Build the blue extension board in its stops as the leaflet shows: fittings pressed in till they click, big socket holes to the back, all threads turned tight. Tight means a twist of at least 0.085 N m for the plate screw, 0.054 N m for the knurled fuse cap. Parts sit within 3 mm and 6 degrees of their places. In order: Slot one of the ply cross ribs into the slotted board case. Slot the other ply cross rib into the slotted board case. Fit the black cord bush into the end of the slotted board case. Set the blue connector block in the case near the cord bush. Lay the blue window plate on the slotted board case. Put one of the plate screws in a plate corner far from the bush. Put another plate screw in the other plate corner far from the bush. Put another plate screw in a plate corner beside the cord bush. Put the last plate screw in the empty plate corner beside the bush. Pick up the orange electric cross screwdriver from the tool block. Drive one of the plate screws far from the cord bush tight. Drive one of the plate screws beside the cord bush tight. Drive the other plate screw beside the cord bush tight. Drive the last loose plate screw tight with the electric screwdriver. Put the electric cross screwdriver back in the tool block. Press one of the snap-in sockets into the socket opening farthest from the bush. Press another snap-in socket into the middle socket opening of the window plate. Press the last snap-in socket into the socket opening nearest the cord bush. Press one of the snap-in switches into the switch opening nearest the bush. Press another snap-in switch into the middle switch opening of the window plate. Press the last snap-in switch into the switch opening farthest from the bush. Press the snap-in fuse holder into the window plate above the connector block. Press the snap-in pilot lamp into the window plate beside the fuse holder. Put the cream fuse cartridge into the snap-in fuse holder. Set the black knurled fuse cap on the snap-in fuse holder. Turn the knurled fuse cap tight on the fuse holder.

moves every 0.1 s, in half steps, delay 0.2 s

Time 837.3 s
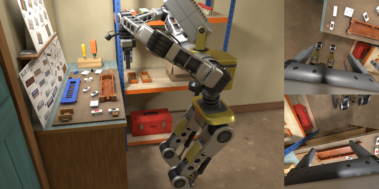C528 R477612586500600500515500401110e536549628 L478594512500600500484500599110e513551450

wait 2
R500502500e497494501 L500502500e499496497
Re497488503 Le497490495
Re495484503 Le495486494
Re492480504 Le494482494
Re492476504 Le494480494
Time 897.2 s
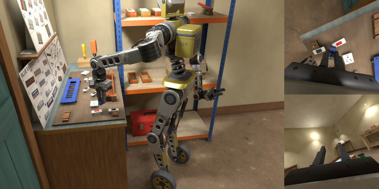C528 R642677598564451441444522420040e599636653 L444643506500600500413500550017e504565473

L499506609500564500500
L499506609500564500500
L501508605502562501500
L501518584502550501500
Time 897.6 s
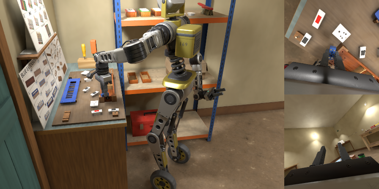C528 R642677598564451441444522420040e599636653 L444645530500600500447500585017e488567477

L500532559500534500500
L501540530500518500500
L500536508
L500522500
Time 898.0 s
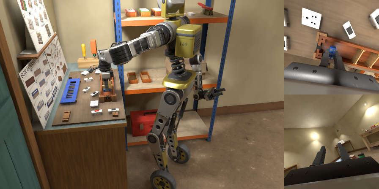C528 R642677598564451441444522420040e599636653 L444649548500600500482500598017e472572485

hold
hold
hold
L501502498
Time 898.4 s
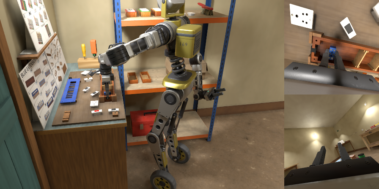C528 R642677598564451441444522420040e599636653 L444654549500600500484500599017e470574487

L499504497
L499508497
L500510500
L500512500
L500512500
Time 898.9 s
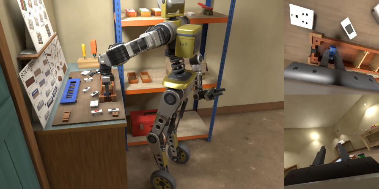C528 R642677598564451441444522420040e599636653 L444655549500600500484500599017e470574487

L500512500
L500510500
L500510500
hold
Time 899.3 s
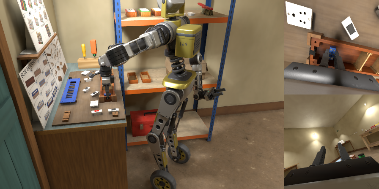C528 R642677598564451441444522420040e599636653 L444657549500600500484500599017e470575487

hold
L500500500
hold
hold
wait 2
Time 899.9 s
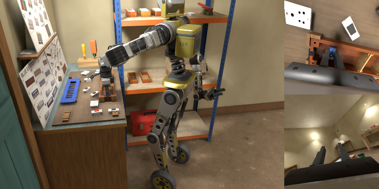C528 R642677598564451441444522420040e599636653 L444658549500600500484500599017e469575488

L500500500500500500511
hold
hold
hold
L500486500
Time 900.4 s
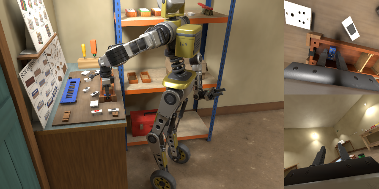C528 R642677598564451441444522420040e599636653 L444658549500600500484500599028e469575488

L500456500
L491440503500492500500
L470448509500478500500
L442468518501458498500
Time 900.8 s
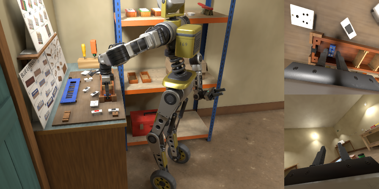C528 R642677598564451441444522420040e599636653 L444652549500600500484500599028e470574487

L416488526500440500500
L403500530500430500540
L400504532500426500540
L400504532500426500540
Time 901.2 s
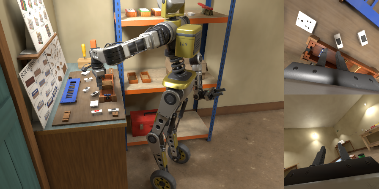C528 R642677598564451441444522420040e599636653 L430646553500600500450500587028e466574490

L400504532499426502538e450510566
L400504532499426502500e453508571
L398502531499426502500e455510578
L401504530499426502500
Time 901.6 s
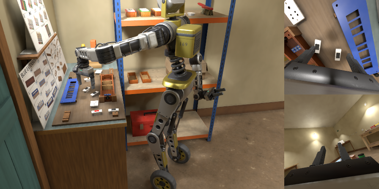C528 R642677598564451441444522420040e599636653 L408647560501600500412500547102e454578504

L403504528499428502500
L421506524499440502500
L452512514499466502500
L477514505499488502500
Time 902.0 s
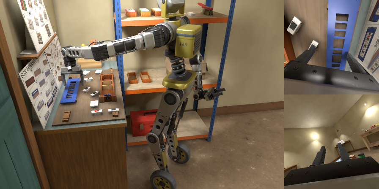C528 R642677598564451441444522420040e599636654 L387648566501600500400501495102e445580522

hold
L498504499499500502500
hold
hold
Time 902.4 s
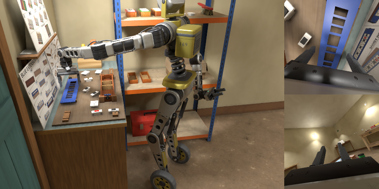C528 R642677598564451441444522420040e599636654 L383650568500600500401500484102e443582530

L500514500
L502528501
L501530503
L499522502
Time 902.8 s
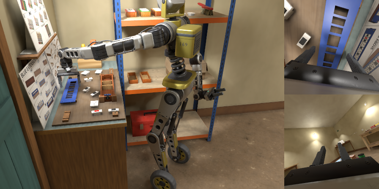C528 R642677598564451441444522420040e599636654 L383652568500600500401500484102e443582530

L500512500
L501506498
hold
hold
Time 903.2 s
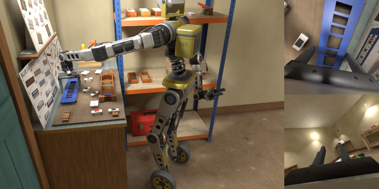C528 R642677598564451441444522420040e599636654 L383656568500600500401500485102e443584532

L500500500500500500460
L500500500500500500460
L500500500500500500460
L500500500500500500490
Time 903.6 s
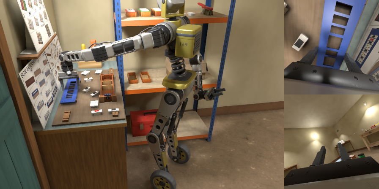C528 R642677598564451441444522420040e599636654 L383656568500600500401500485084e443585532

L500500500500500500490
L500500500500500500490
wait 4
L500484500
L506470502
L530460505
L562460511501500498500
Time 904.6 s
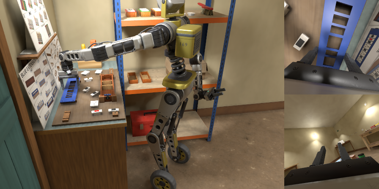C528 R642677598564451441444522420040e599636654 L383654568500600500401500485084e443584531

L586472512501500496500
L600488515
L606496516502500494500
L606496516
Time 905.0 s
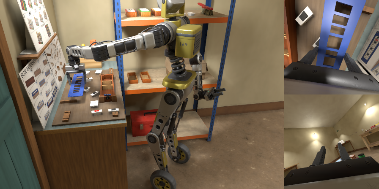C528 R642677598564451441444522420040e599636654 L397647570501600500401501485084e446580520

L606494516502500494500
L606496516502500494500
L605496518
L600498517501500496500e509494484
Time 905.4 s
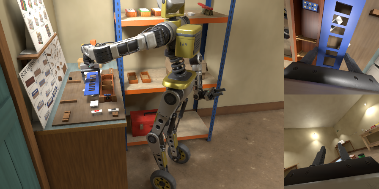C528 R642677598564451441444522420040e599636654 L420646574503600502401503485084e450579510

L576504511501500496500
L548512507501500496500
L524510505
L508504502
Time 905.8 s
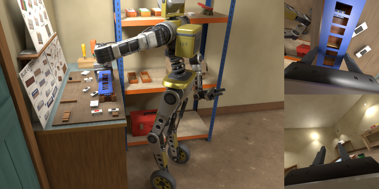C528 R642677598564451441444522420040e599636653 L439647577505600502401505485084e453579507

hold
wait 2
L498504499
L498510499
L500512500
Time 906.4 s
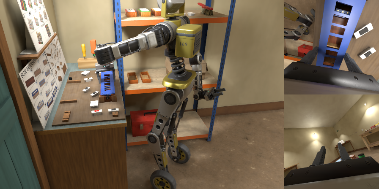C528 R642677598564451441444522420040e599636653 L440648577506600503401506485084e453580506

L500508500
L500504500
L501502498
L502500494
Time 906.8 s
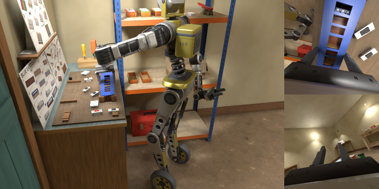C528 R642677598564451441444522420040e599636653 L440650577506600503401506485084e453580507

L502502494
L499504497498500499500
L497506497
L495502496498500499500
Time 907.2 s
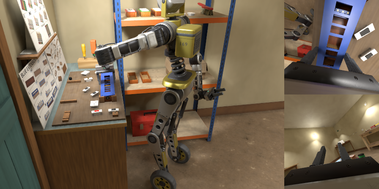C528 R642677598564451441444522420040e599636653 L440650577506600503401506485084e453580506

L495502496499500502500
L494502498498500506500
L496504499498500508500
L496504499497500510500
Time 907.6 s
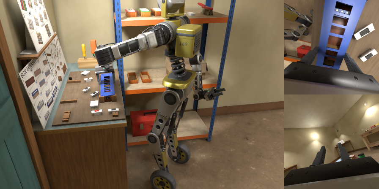C528 R642677598564451441444522420040e599636653 L440651576506600501401506485084e453581507

L498504499498500508500
hold
L498502499
hold
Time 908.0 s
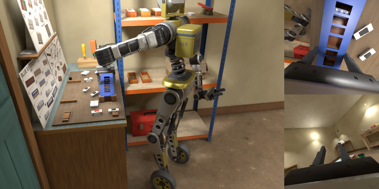C528 R642677598564451441444522420040e599636653 L440651576500600500401500485084e453581507

hold
L500500500500500500500
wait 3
L500500500500500500511
hold
hold
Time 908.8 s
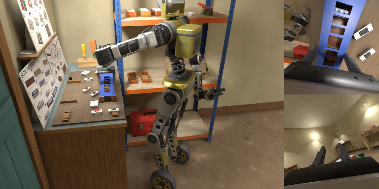C528 R642677598564451441444522420040e599636653 L440651576500600500401500485089e453581507

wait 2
L498494499
L499488504500498500500
L499476516500492500500
L499472537500482500500
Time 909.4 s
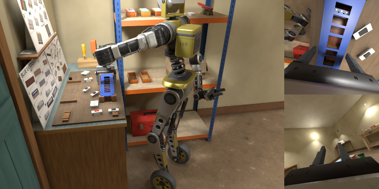C528 R642677598564451441444522420040e599636653 L440650576500600500401500484095e453581507

L496482566500464500500
L495496589498448499460
L496502601500442500460
L497502604500442500460
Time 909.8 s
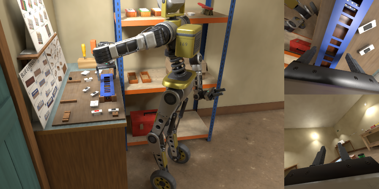C528 R642677598564451441444522420040e599636653 L439646587500600500406500465093e449581513

L496502601500444500466
L495502603500444500500
L495502603502442501500
L496502601501442503500
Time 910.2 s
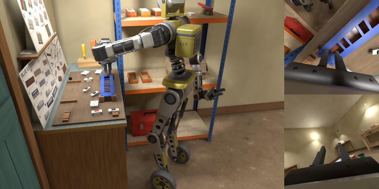C528 R642677598564451441444522420040e599636653 L438647609500600500429500429021e443585535

L496502601499444502500
L495502603500444500500
L495502603502444501500
L496502601502444501500
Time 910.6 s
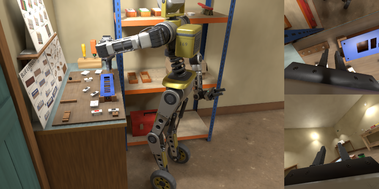C528 R642677598564451441444522420040e599636653 L437647632500600499465499406021e444588557

L495500597501444503500
L495502584501450503500
L496510553502470501500
L497514524502488501500
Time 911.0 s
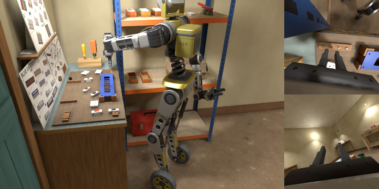C528 R642677598564451441444522420040e599636653 L436648653500600499506499400021e451588581

L498510508
hold
hold
hold
